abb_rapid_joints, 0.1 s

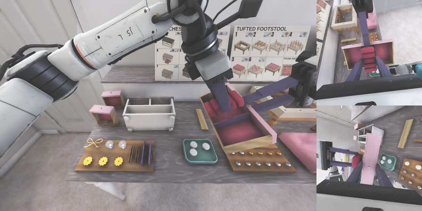R joints 78 81 -63 96 -38 88 -159, 401 -282 264, 0 82 -58, 0 -58 -82, 49. L joints 97 2 -69 84 -82 78 -5, 401 -190 285, 0 -56 -83, -100 0 0, 49. Torso joints 293. Base. Head 0 42. Camera 154 0 489, 74 0 -67, 0 -100 0
T_ROB_R: MoveAbsJ [78.1,81.2,-62.7,96.1,-38.0,87.7,-159.2], vmax, fine, tool0;
T_ROB_R: g_MoveTo 49.5;
T_ROB_L: MoveAbsJ [97.3,1.6,-68.7,84.2,-81.6,77.8,-4.9], vmax, fine, tool0;
T_ROB_L: g_MoveTo 48.8;
Set_torso [293.3];
Set_base [0.0,0.0,0.0];
Set_head [0.1,42.1];

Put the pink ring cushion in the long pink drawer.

T_ROB_R: MoveAbsJ [78.0,81.2,-62.7,96.0,-37.8,87.6,-159.3], vmax, fine, tool0;
T_ROB_R: g_MoveTo 39.5;
T_ROB_L: MoveAbsJ [97.1,1.5,-68.9,84.4,-81.9,77.3,-4.6], vmax, fine, tool0;
T_ROB_L: g_MoveTo 38.8;
Set_base [0.0,-0.1,0.0];
